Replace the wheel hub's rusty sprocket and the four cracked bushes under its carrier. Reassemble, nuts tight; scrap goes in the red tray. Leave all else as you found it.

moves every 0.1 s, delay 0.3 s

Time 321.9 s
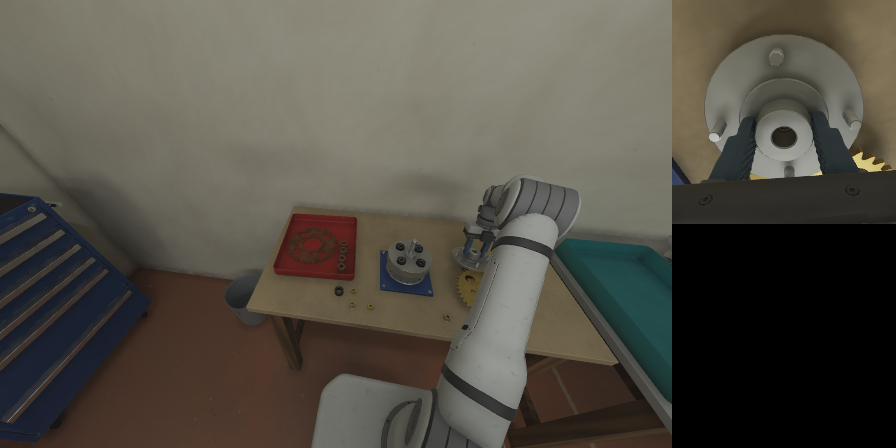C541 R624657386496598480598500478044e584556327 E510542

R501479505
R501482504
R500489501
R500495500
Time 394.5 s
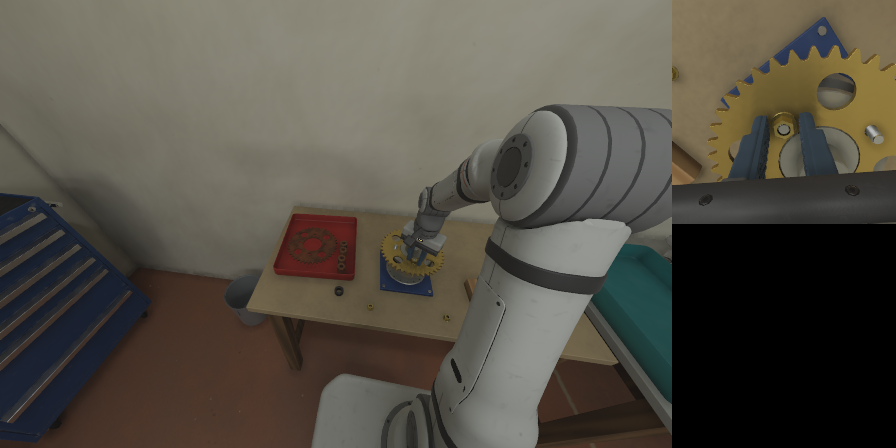C541 R559636362500600500422500563024e546518292 E510542

hold
R500499500500501500476
hold
R500500500500503500500
R500500500500507500500
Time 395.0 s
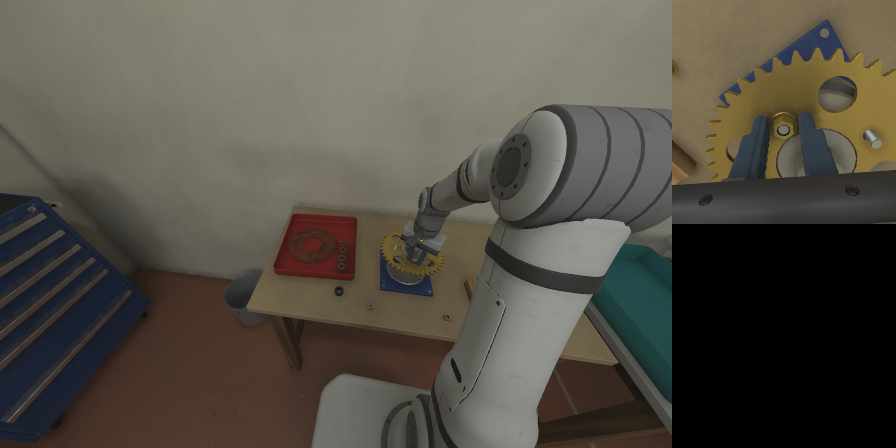C541 R559637362500600500421500562024e546518292 E510542

R500501500500518500500
R500501500500530500500
R500501500500544500500
R500501500500555500500
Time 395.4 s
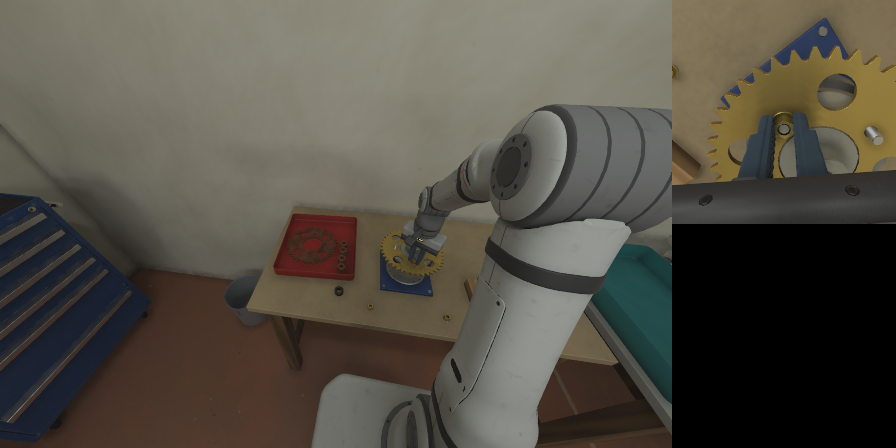C541 R559636362500600500425500566014e546518292 E510542

R500501500500560500500
R500501500500561500500
R500501500501561500500
R500501500501561500500
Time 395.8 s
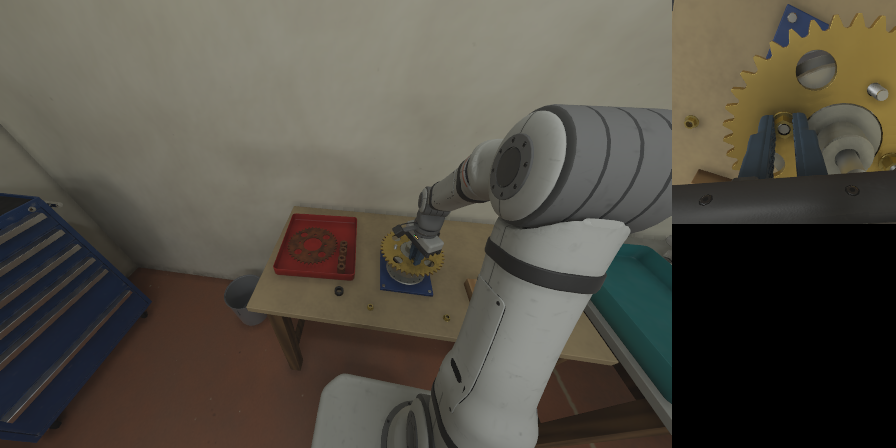C541 R559636362500600500465500594014e546518292 E510542

R500501499500561501500
R500501499500560501500
R500501499500560500500
R500501499500561500500
